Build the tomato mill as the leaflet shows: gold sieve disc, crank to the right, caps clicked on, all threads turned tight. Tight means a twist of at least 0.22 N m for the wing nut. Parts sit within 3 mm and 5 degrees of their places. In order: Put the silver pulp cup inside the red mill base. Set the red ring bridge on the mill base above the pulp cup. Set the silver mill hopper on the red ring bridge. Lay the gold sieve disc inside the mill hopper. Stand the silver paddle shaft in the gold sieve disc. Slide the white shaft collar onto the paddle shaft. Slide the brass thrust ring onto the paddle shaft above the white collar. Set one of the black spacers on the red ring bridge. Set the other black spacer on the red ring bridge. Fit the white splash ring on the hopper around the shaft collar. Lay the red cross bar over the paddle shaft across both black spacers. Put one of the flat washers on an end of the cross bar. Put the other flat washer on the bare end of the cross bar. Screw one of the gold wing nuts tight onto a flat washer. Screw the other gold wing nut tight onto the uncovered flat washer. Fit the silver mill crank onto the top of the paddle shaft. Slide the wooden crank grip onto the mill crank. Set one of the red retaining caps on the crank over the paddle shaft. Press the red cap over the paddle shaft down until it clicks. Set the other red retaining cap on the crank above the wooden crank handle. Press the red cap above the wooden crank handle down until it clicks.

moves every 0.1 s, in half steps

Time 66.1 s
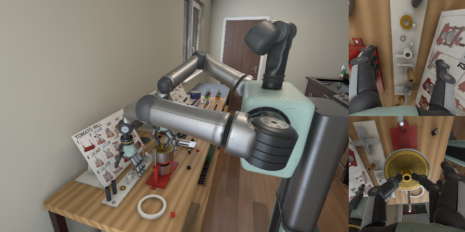C521 R487622463503600499594497466016t500482644i523578645m500516646r477578645e537520509 L444649452499600500406499534126t500576645i523426647m500426647r477427647e483549392

hold
hold
hold
R503498499
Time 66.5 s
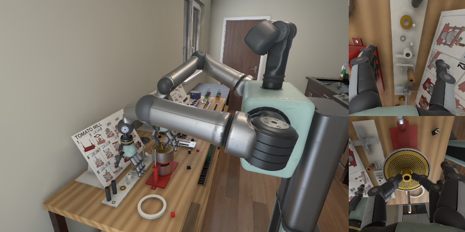C521 R487622463503600499594497466016t500482644i523578645m500516646r477578645e537520509 L444649452499600500406499534126t500576645i523426647m500426647r477427647e483549392

R503500499
R503512499
R503526499
R501538498
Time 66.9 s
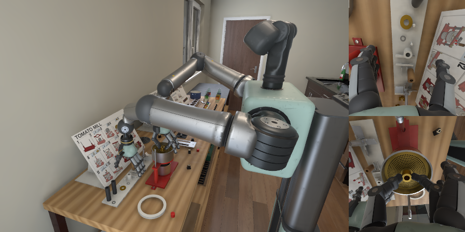C521 R487627463503600499594497466016t500482644i523578645m500516646r477578645e536522509 L444649452499600500406499534126t500576645i523426647m500426647r477427647e483549392

R501542498499500502500e488522497
R503536499
R503524499
hold
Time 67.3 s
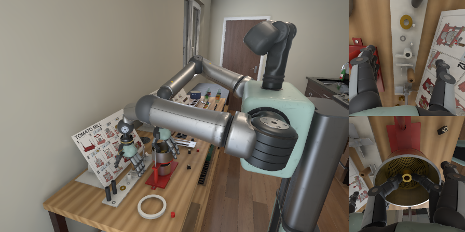C521 R487634463502600498594498466016t500482644i523578645m500516646r477578645e534526509 L444649452499600500406499534126t500576645i523426647m500426647r477427647e483549392

hold
R504500498
hold
Rt500506498m500489496
Rt500502499m500496499
R501498498t500499500m500501500
hold
Rt500499500
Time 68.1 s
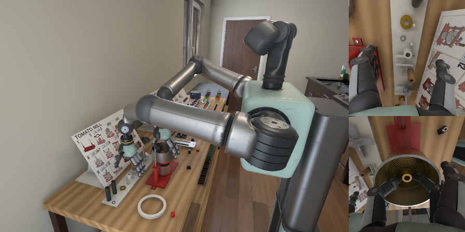C521 R487634463502600498594498466019t500481644i523578645m500518646r477578645e534526509 L444649452499600500406499534126t500576645i523426647m500426647r477427647e483549392

Rt500499500m500501500
R503496499t500498500
R503482499
R502466497
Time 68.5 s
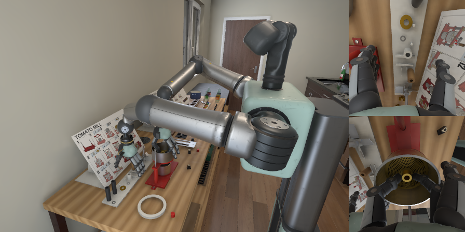C521 R487633463502600498594498466021t500480644i523578645m500519646r477578645e535526510 L444649452499600500406499534126t500576645i523426647m500426647r477427647e483549392

R502452497i500511494m500501500r500511494
R502444497t500499500i500517491r500517491
R501450498i500516490m500501500
R501464498i500514490m500501500r500512491
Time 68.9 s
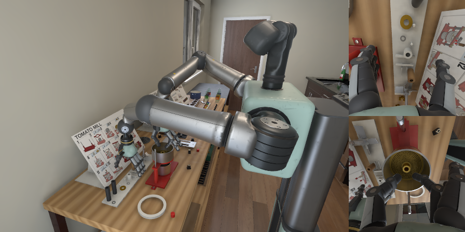C521 R487622463502600498594498466023t500479644i523592637m500519646r477592637e538520510 L444649452499600500406499534126t500576645i523426647m500426647r477427647e483549392

R501480498i500509493r500509493
Ri500507495r500508494
hold
Ri500501499
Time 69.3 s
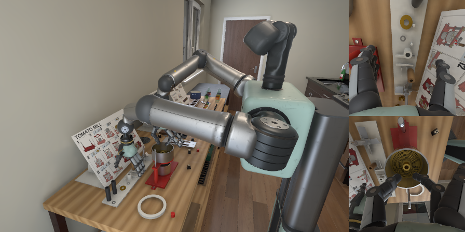C521 R487620463502600499594498466024t500479645i523601630m500520646r477601631e538519510 L444649452499600500406499534126t500576645i523426647m500426647r477427647e483549392

Ri500501499r500501499 Lr500499500
Rr500502498 Li500495498r500495498
Ri500502498 Li500487493r500485493
Li500477486r500481490
Li500482489r500479487
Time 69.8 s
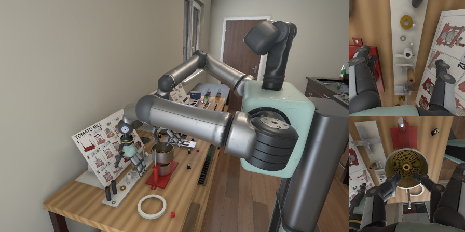C521 R487620463502600499594498466024t500479645i523601631m500520646r477601631e538519510 L444649452499600500406499534126t500576645i523414641m500426647r477414641e483549392

Li500486491r500487491
Li500492494r500489492
Ri500503497r500503497 Li500494495
hold
